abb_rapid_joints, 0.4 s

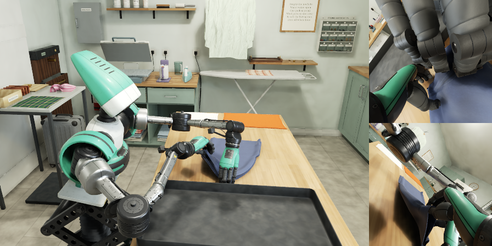R joints 82 48 -72 130 40 -35 30, 475 62 266, 47 43 -77, 29 75 59, 0, tips 15 50 123, 22 62 126, 4 60 126, -13 54 122, -28 56 109. L joints 91 17 -68 66 94 -92 -60, 567 25 177, 8 23 -97, 30 92 24, 62, tips 15 -8 124, 21 -85 126, 4 -85 125, -13 -86 121, -28 -87 109. Torso joints 185. Base. Camera 482 -1138 879, -7 93 -37, 100 8 0
T_ROB_R: MoveAbsJ [82.3,47.8,-72.1,129.5,39.6,-34.7,29.8], vmax, fine, tool0;
T_ROB_R: g_MoveTo 0.0;
T_ROB_R: Set_thumb [14.6,49.8,123.2];
T_ROB_R: Set_index [21.7,62.1,125.6];
T_ROB_R: Set_middle [3.9,60.5,126.0];
T_ROB_R: Set_ring [-12.8,53.9,121.7];
T_ROB_R: Set_little [-27.7,55.6,109.2];
T_ROB_L: MoveAbsJ [91.5,17.1,-67.8,66.2,93.6,-92.1,-60.2], vmax, fine, tool0;
T_ROB_L: g_MoveTo 62.0;
T_ROB_L: Set_thumb [14.9,-8.2,124.3];
T_ROB_L: Set_index [21.1,-85.0,125.6];
T_ROB_L: Set_middle [4.0,-85.4,125.1];
T_ROB_L: Set_ring [-12.6,-85.7,121.4];
T_ROB_L: Set_little [-27.5,-87.5,109.2];
Set_torso [184.8];
Set_base [0.0,0.0,0.0];

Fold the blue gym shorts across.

T_ROB_R: MoveAbsJ [82.9,48.0,-72.0,129.6,40.6,-34.9,29.5], vmax, fine, tool0;
T_ROB_R: Set_thumb [18.8,77.6,107.7];
T_ROB_R: Set_index [20.2,43.3,118.6];
T_ROB_R: Set_middle [4.7,50.1,120.9];
T_ROB_R: Set_ring [-12.7,53.7,121.7];
T_ROB_R: Set_little [-27.6,55.6,109.2];
T_ROB_L: MoveAbsJ [90.9,17.2,-67.9,66.7,93.3,-91.6,-60.0], vmax, fine, tool0;
T_ROB_L: g_MoveTo 61.9;
T_ROB_L: Set_thumb [15.0,-8.4,124.4];
T_ROB_L: Set_index [21.2,-84.9,125.7];
T_ROB_L: Set_middle [3.9,-85.4,125.0];
T_ROB_L: Set_ring [-12.6,-85.6,121.7];
T_ROB_L: Set_little [-27.4,-87.6,109.1];
